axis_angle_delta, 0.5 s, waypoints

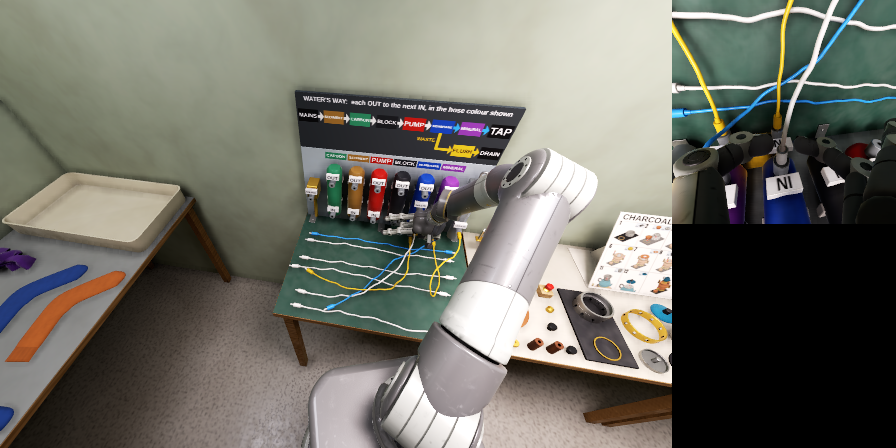R 660 -262 875, 36 10 -93, 30 93 21, 23, tips 0 -25 157, 30 125 157, 0 22 160, -30 125 157. Base. Head -8 48. Camera 19 145 1711, 66 -9 -74, -14 -99 0

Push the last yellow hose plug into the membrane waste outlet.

position: -2.5 5.8 3.7; rotation: -0.06 0.10 0.99 14.0; gripper: 2.4; thumb: 0.0 0.0 0.0; index: 0.0 0.0 0.0; middle: 0.0 0.0 0.0; ring: 0.0 0.0 0.0
base: 0.0 0.0 0.0
